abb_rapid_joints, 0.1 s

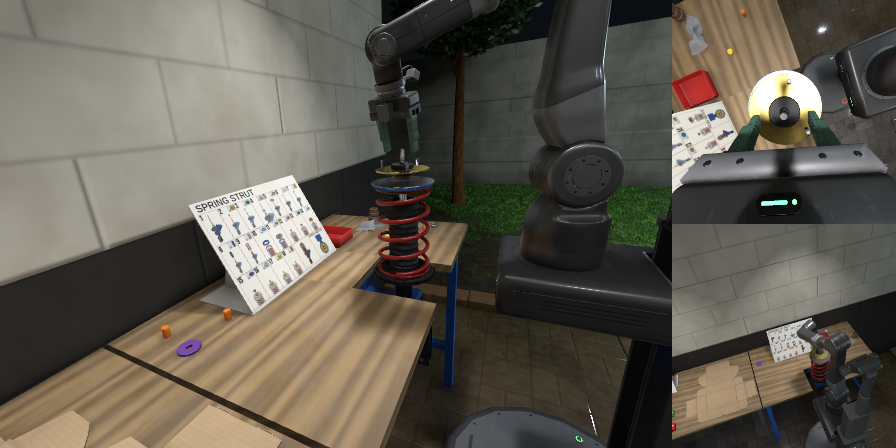R joints -15 11 100 -13 78 -55, 406 -25 356, -7 -25 -96, -96 28 0, 68. Torso joints 518. Base. Camera 165 751 418, 47 -83 -30, -88 -47 -8
MoveAbsJ [-15.1,10.9,99.6,-13.4,77.8,-54.6], vmax, fine, tool0;
g_MoveTo 67.7;
Set_torso [517.8];
Set_base [0.0,0.0,0.0];

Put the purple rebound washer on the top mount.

MoveAbsJ [-19.4,11.3,97.0,-14.2,80.2,-56.4], vmax, fine, tool0;
g_MoveTo 63.7;
Set_base [-0.2,0.0,0.0];
